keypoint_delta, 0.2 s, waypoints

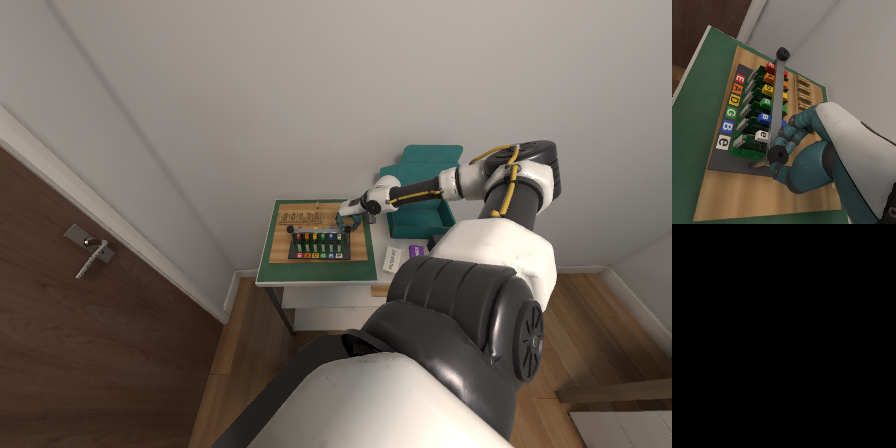R 43 630 519, 1 100 0, -94 1 33, 17, tips 14 31 124, 24 64 125, 6 62 125, -10 43 56, -22 42 51. Base. Head -47 49. Camera 754, 0 76 65, 100 0 0

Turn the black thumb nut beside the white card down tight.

R499499497505500504494500497t499498500i500502500m500502500r500500500l501499501 B500500500
